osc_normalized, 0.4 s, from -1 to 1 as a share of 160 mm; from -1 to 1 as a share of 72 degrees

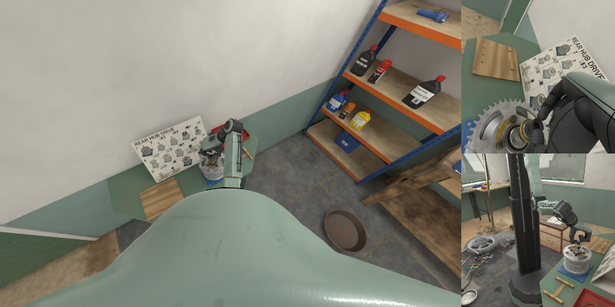R 583 79 202, 0 0 -100, 13 99 0, 7, tips 22 37 128, 24 74 130, 8 53 87, -13 48 78. Base. Head -3 58. Camera 100 -3 992, 53 -3 -85, -5 -100 0

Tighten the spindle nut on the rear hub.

[0.000, -0.012, 0.001, 0.000, 0.000, -0.497, 1.00, 0.001, 0.025, -0.007, 0.005, -0.030, -0.008, 0.000, 0.001, -0.027, 0.000, 0.007, -0.027, 0.000, 0.000, 0.000, 0.000, 0.000]
